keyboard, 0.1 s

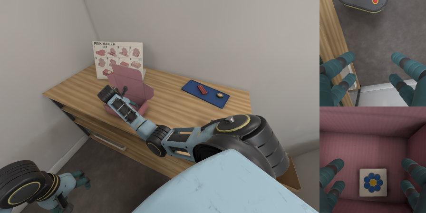R -194 530 471, 15 88 45, 95 0 -32, 81, tips 19 -49 131, 19 48 131, -19 51 131, -19 -52 130. L -303 512 39, 1 100 -1, -58 0 -82, 51, tips 19 34 131, 19 -33 131, -19 -34 131, -19 34 131. Base. Head -41 48. Camera 1395, 0 74 67, 100 0 0

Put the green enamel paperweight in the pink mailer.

R> d17 r12 s1 i3 q2 j1
